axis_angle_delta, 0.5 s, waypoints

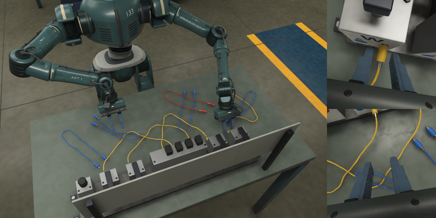R 490 -126 145, 50 1 -87, 2 -100 0, 28. L 626 367 55, 50 2 -87, 1 -100 -2, 28. Base. Camera 1151 -148 1056, -59 21 -78, 34 94 0

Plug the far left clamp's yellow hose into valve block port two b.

right position: 0.0 0.0 0.0
left position: -5.7 2.1 5.5; rotation: 0.00 0.02 -1.00 28.5
base: 0.0 0.0 0.0
